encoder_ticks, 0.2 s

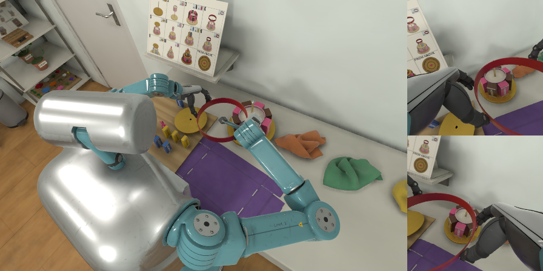R joints 65 41 -60 127 44 -82 86, 464 -80 258, 0 42 -91, 100 -5 -2, 75, tips 11 2 124, 19 93 125, 4 91 125. L joints 53 42 -45 130 44 -87 78, 461 116 258, 1 -41 -91, -100 -9 3, 74, tips 11 -3 124, 19 -92 125, 4 -91 125. Torso joints 336. Base. Camera 30 -354 990, 37 43 -83, 63 -77 -12
2788,2515,1364,3496,2548,1120,3027,75,11,2,124,19,93,125,4,91,125,2649,2530,1537,3526,2543,1063,2933,74,11,-3,124,19,-92,125,4,-91,125,336,0,0,2048

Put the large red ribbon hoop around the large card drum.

2790,2506,1360,3495,2545,1117,3029,59,15,6,124,21,89,125,4,91,125,2646,2533,1539,3528,2546,1070,2932,73,15,-3,124,21,-91,126,4,-92,125,336,-2,-14,2020
